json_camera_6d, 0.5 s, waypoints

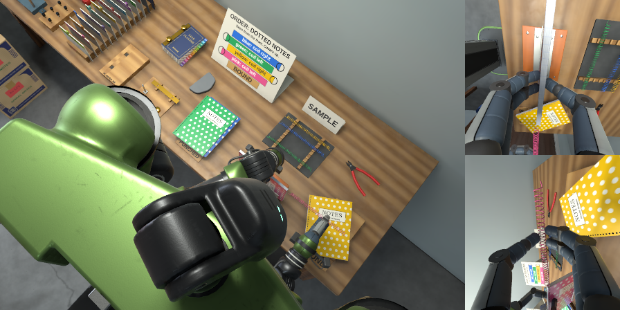R 278 201 1164, 60 -49 63, -23 64 73, 8, tips 0 -13 145, 12 12 146, -12 12 146. L 112 62 1239, 1 35 94, 67 -70 25, 3, tips 0 10 144, 12 -11 145, -12 -10 146. Base. Camera 1336, -1 -35 -94
{"right": {"position": [0.278, 0.201, 1.164], "rotation": [0.765, 0.584, -0.273, -0.233, 0.645, 0.728], "gripper": 0.008, "thumb": [0.000, -0.013, 0.145], "index": [0.012, 0.012, 0.146], "middle": [-0.012, 0.012, 0.146]}, "left": {"position": [0.112, 0.062, 1.239], "rotation": [-0.743, -0.625, 0.237, 0.669, -0.700, 0.252], "gripper": 0.003, "thumb": [0.000, 0.010, 0.144], "index": [0.012, -0.011, 0.145], "middle": [-0.012, -0.010, 0.146]}, "base": [0.000, 0.000, 0.000]}

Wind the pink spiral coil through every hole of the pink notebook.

{"right": {"position": [0.275, 0.199, 1.163], "rotation": [0.767, 0.578, -0.279, -0.293, 0.702, 0.649], "gripper": 0.000, "thumb": [0.000, -0.006, 0.142], "index": [0.012, 0.007, 0.144], "middle": [-0.012, 0.007, 0.144]}, "left": {"position": [0.112, 0.062, 1.239], "rotation": [-0.744, -0.625, 0.237, 0.668, -0.700, 0.251], "gripper": 0.000, "thumb": [0.000, 0.001, 0.140], "index": [0.012, -0.004, 0.143], "middle": [-0.012, -0.002, 0.143]}, "base": [0.000, 0.000, 0.000]}
